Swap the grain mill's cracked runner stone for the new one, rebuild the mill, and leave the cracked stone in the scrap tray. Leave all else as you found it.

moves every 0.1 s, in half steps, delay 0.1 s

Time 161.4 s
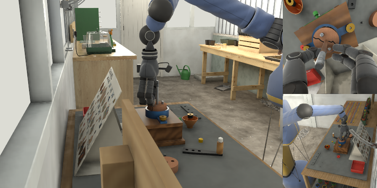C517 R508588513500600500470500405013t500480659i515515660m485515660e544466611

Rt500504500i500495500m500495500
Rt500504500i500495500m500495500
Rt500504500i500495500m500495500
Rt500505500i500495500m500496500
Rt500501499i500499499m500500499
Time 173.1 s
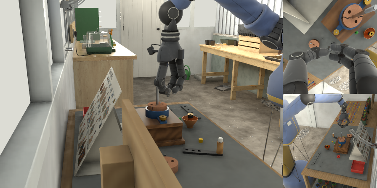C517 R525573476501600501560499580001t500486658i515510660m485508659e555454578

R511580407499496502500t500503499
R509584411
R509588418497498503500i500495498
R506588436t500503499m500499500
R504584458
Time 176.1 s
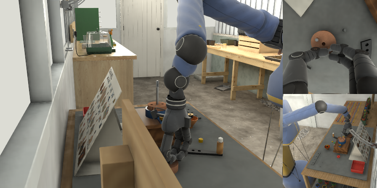C517 R527616452500600500558500581000t500486658i515510660m485507659e551483550

hold
R503498499
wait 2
R503500499t500501500i500498499
Rt500500501i500499500
Rt500498500i500502500m500502500
R503498499t500497500i500503500m500503500
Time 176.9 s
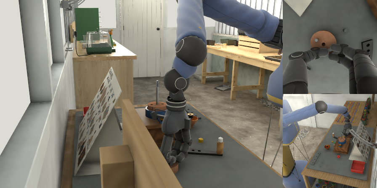C517 R527617452500600500558500581001t500485659i515510660m485507659e551483550

R503496499t500495500i500505500m500505500
R503494499t500492500i500510500m500511500
R502492501t500485500i500517500m500518501
R502488501t500481504i500522504m500522505
R503476499t500481512i500526516m500528517
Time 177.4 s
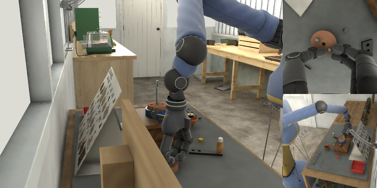C517 R527616452500600500558500581026t500473659i515523660m485521660e551483550

R502462501t500473517i500526517m500528517
R500436511t500476513i500520511m500521511
R497414525t500484506i500514504m500515504
R495400541i500508501
R492398557t500499500
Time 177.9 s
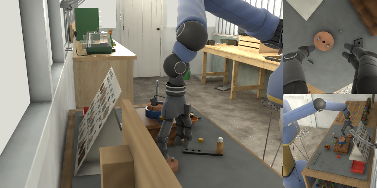C517 R526601455499600500558500582092t500441677i515555678m485555677e553471558

R491400567e507434565
R489402571e510434568
R488404573e511440569
R488406575t500499500e513446570
R488408575e516448569
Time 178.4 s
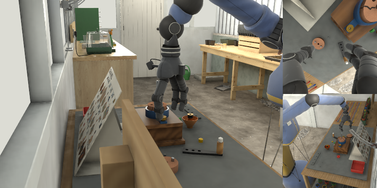C517 R523575474499600500558501581095t500441677i515558678m485558678e555453579

R487408577e520448568
R487412581e522452569
R487418587e521456573
R484434595e517466576
R483456597e510478577
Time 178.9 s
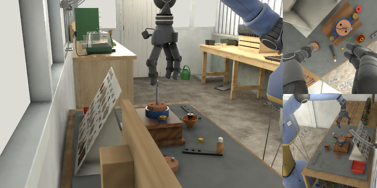C517 R519552496499600499558501581096t500440677i515558678m485558678e561440601

R484492584e499498566
R489522565e490512548
R495540535e484520524
R500536511
R504520500
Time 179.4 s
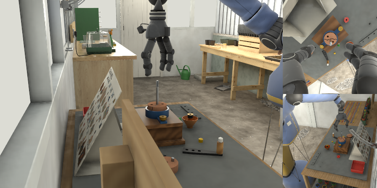C517 R515555514500600500558500581096t500440677i515558678m485558678e559441612

R505504498
hold
hold
R503516499
R503538499500498500500
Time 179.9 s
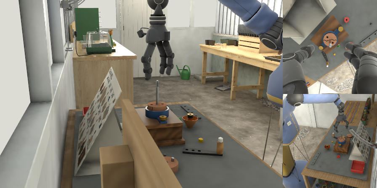C517 R515557514500600500558500581096t500440677i515558678m485558678e559442612

R502566501
R499586502
R502598501e464554494
R503592499e469550492
R504572500e474544494
